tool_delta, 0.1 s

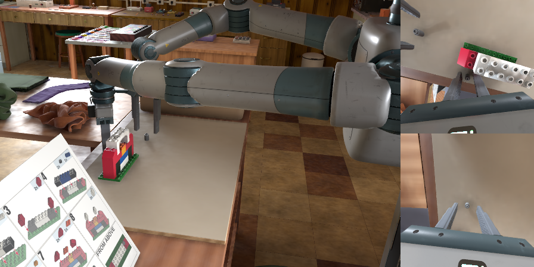R -161 524 1213, -1 100 0, 96 0 -27, 58. L -264 551 1078, 0 100 0, 24 0 -97, 32. Base. Camera 580, 1 41 91, 100 -3 0

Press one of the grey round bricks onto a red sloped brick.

R500500500 L500500500500500500468 B500500500
